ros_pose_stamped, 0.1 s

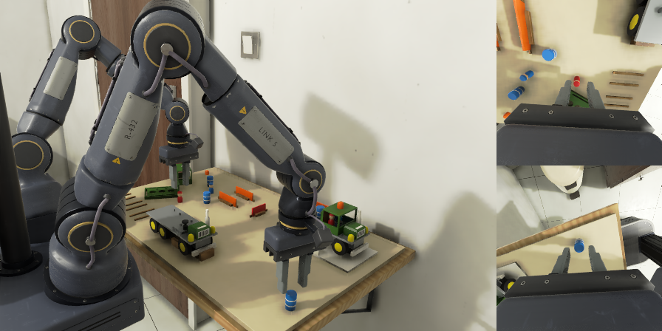R 344 -426 73, 0 0 -100, -97 26 0, 36. L 451 131 81, 0 0 -100, -100 -1 0, 30. Base. Camera -162 -840 531, 64 69 -33, 74 -67 2
right_pose: {position: {x: 0.3444, y: -0.4257, z: 0.0725}, orientation: {x: -0.610, y: 0.793, z: 0.001, w: 0.002}}
right_gripper: {position: 0.0357}
left_pose: {position: {x: 0.4512, y: 0.1305, z: 0.0815}, orientation: {x: 0.710, y: -0.704, z: 0.001, w: 0.002}}
left_gripper: {position: 0.0304}
base: {forward: 0.0000, left: 0.0000, turn_left: 0.000}

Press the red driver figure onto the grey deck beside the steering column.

right_pose: {position: {x: 0.3442, y: -0.4255, z: 0.0727}, orientation: {x: -0.610, y: 0.793, z: 0.001, w: 0.002}}
left_pose: {position: {x: 0.4564, y: 0.1395, z: 0.0716}, orientation: {x: 0.709, y: -0.705, z: 0.002, w: -0.001}}
base: {forward: 0.0001, left: 0.0001, turn_left: 0.001}
